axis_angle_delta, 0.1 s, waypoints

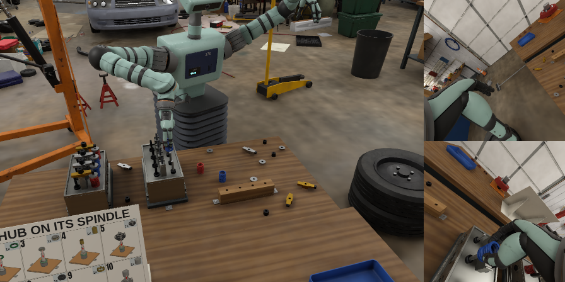R 518 -410 209, 0 0 -100, 81 -59 0, 20, tips 12 23 105, 18 53 106, 4 56 105. L 458 316 536, 0 0 -100, -100 0 0, 81, tips 13 10 103, 18 -89 104, 3 -90 105. Base. Camera 1416 -850 834, -69 48 -53, 57 82 -1

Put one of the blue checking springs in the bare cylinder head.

right position: 0.1 0.2 -0.6; rotation: -0.48 -0.34 0.81 0.8; gripper: 0.5; thumb: 0.2 1.3 -0.3; index: -0.1 -0.7 -0.2; middle: 0.0 -0.4 -0.1
left position: 0.0 0.0 0.0; rotation: 0.04 0.75 0.66 0.1
base: 0.0 0.0 -0.1
